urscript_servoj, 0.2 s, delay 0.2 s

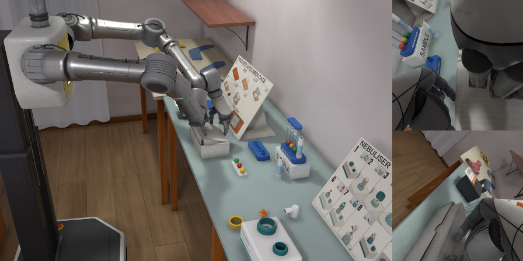R joints 87 39 -121 87 -4 7 64, 656 -14 105, 33 3 -94, -9 100 0, 12, tips 15 30 134, 17 70 135, 7 47 80, -11 43 71. L joints 81 29 -100 74 81 -42 14, 732 52 76, -9 28 -96, -59 76 28, 49, tips 11 -7 134, 16 -96 135, 7 -47 80, -11 -44 71. Torso joints 796. Base. Camera 410 -1562 965, 12 87 -48, 99 -14 0
servoj([1.5196, 0.6767, -2.1153, 1.5185, -0.0645, 0.1267, 1.1104]) # right
rq_move(225) # right
set_thumb([0.015, 0.030, 0.134]) # right
set_index([0.017, 0.070, 0.135]) # right
set_middle([0.007, 0.047, 0.080]) # right
set_ring([-0.011, 0.043, 0.071]) # right
servoj([1.4075, 0.5069, -1.7368, 1.2966, 1.4120, -0.7266, 0.2405]) # left
rq_move(135) # left
set_thumb([0.011, -0.007, 0.134]) # left
set_index([0.016, -0.096, 0.135]) # left
set_middle([0.007, -0.047, 0.080]) # left
set_ring([-0.011, -0.044, 0.071]) # left
set_torso([0.796])
set_base([0.000, 0.000, 0.0000])

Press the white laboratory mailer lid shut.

servoj([1.4661, 0.6591, -2.1004, 1.4954, -0.0741, 0.1084, 1.0846]) # right
set_index([0.017, 0.071, 0.135]) # right
set_middle([0.006, 0.047, 0.079]) # right
servoj([1.3885, 0.5328, -1.7301, 1.3269, 1.3689, -0.6797, 0.2917]) # left
set_thumb([0.012, -0.006, 0.134]) # left
set_base([0.000, 0.000, 0.0001])
